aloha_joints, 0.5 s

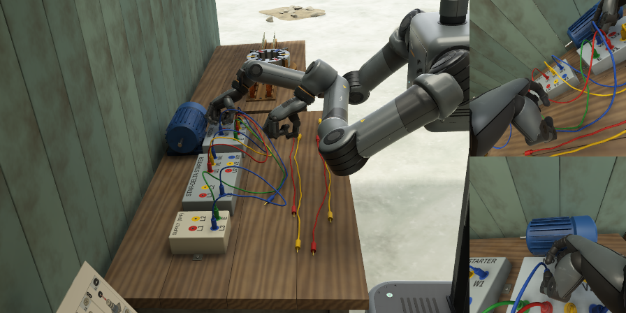R joints 32 23 -2 79 44 -68 36, 715 -228 87, 4 65 -76, 97 -22 -14, 4, tips 17 32 107, 25 61 109, 6 44 75, -13 40 67. L joints 57 28 -71 117 23 -112 98, 495 -23 127, 6 10 -99, -96 -26 -8, 10, tips 17 -27 108, 26 -65 108, 6 -44 74, -13 -40 66. Torso joints 649. Base. Camera 405 1353 814, 15 -87 -47, -99 -12 -10
[1.002, 0.481, -1.238, 2.039, 0.397, -1.958, 1.716, 0.11, 0.017, -0.027, 0.108, 0.026, -0.065, 0.108, 0.006, -0.044, 0.074, -0.013, -0.040, 0.066, 0.563, 0.402, -0.039, 1.385, 0.763, -1.180, 0.633, 0.04, 0.017, 0.032, 0.107, 0.025, 0.061, 0.109, 0.006, 0.044, 0.075, -0.013, 0.040, 0.067, 0.649, 0.000, 0.000, 0.000]

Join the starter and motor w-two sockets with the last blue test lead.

[1.074, 0.888, -1.412, 2.174, 0.276, -1.775, 1.338, 0.11, 0.017, -0.028, 0.107, 0.026, -0.066, 0.109, 0.006, -0.044, 0.075, -0.013, -0.041, 0.067, 0.563, 0.403, -0.038, 1.384, 0.765, -1.180, 0.632, 0.04, 0.017, 0.031, 0.108, 0.026, 0.061, 0.109, 0.006, 0.044, 0.074, -0.013, 0.040, 0.066, 0.649, 0.000, 0.000, 0.000]
